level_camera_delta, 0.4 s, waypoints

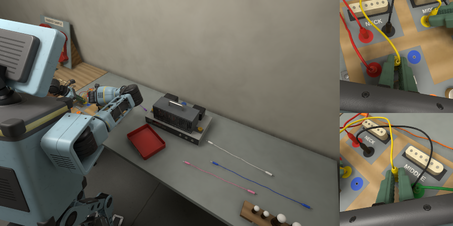R -507 810 965, -24 69 68, 95 2 31, 9. L -627 809 968, 51 81 29, 48 0 -87, 9. Base. Camera 864, -1 70 72, 100 1 0

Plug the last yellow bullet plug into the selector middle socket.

R501517499499500500491 L499517500499500501491 B500500500
